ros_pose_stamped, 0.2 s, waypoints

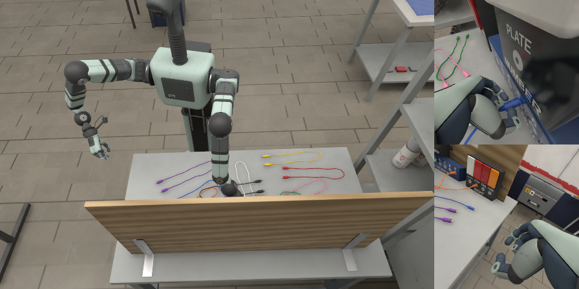R 405 -289 153, -11 41 -91, 97 26 0, 10, tips 14 24 91, 15 55 92, 5 37 63, -9 34 56. L 564 403 43, 61 0 -80, 28 -94 21, 8, tips 15 -25 90, 15 -55 91, 5 -37 59, -9 -34 54. Base. Camera 1007 413 1247, -57 -16 -81, -23 97 -3
right_pose: {position: {x: 0.4048, y: -0.2894, z: 0.1533}, orientation: {x: -0.594, y: -0.775, z: -0.131, w: 0.173}}
right_gripper: {position: 0.0097}
right_thumb: {thumb_x: 0.0144, thumb_y: 0.0235, thumb_z: 0.0908}
right_index: {index_x: 0.0148, index_y: 0.0551, index_z: 0.0917}
right_middle: {middle_x: 0.0053, middle_y: 0.0366, middle_z: 0.0626}
right_ring: {ring_x: -0.0085, ring_y: 0.0339, ring_z: 0.0559}
left_pose: {position: {x: 0.5643, y: 0.4027, z: 0.0432}, orientation: {x: 0.932, y: 0.169, z: 0.315, w: 0.058}}
left_gripper: {position: 0.0081}
left_thumb: {thumb_x: 0.0147, thumb_y: -0.0248, thumb_z: 0.0904}
left_index: {index_x: 0.0148, index_y: -0.0545, index_z: 0.0913}
left_middle: {middle_x: 0.0053, middle_y: -0.0365, middle_z: 0.0595}
left_ring: {ring_x: -0.0086, ring_y: -0.0339, ring_z: 0.0536}
base: {forward: 0.0000, left: 0.0000, turn_left: 0.000}

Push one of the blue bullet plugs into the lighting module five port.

right_pose: {position: {x: 0.4036, y: -0.2892, z: 0.1540}, orientation: {x: -0.594, y: -0.775, z: -0.132, w: 0.173}}
right_gripper: {position: 0.0100}
right_thumb: {thumb_x: 0.0144, thumb_y: 0.0229, thumb_z: 0.0904}
right_index: {index_x: 0.0148, index_y: 0.0553, index_z: 0.0918}
right_middle: {middle_x: 0.0053, middle_y: 0.0364, middle_z: 0.0631}
right_ring: {ring_x: -0.0085, ring_y: 0.0338, ring_z: 0.0563}
left_pose: {position: {x: 0.5432, y: 0.3810, z: 0.0704}, orientation: {x: 0.938, y: 0.143, z: 0.311, w: 0.060}}
left_gripper: {position: 0.0106}
left_thumb: {thumb_x: 0.0149, thumb_y: -0.0236, thumb_z: 0.0905}
left_index: {index_x: 0.0148, index_y: -0.0555, index_z: 0.0913}
left_middle: {middle_x: 0.0053, middle_y: -0.0361, middle_z: 0.0625}
left_ring: {ring_x: -0.0086, ring_y: -0.0340, ring_z: 0.0555}
base: {forward: -0.0002, left: 0.0000, turn_left: 0.000}
